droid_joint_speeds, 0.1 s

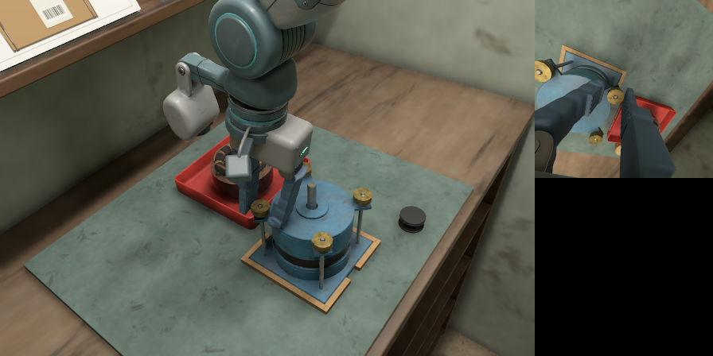R joints 22 33 102 1 36 82, 574 -216 123, 14 -4 -99, 96 -25 15, 31. Torso joints 248. Camera 412 180 545, 25 -71 -66, -96 -28 -6

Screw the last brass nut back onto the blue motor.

[0.07, 0.05, -0.09, 0.39, 0.23, -2.45, 0.65, 0.000]
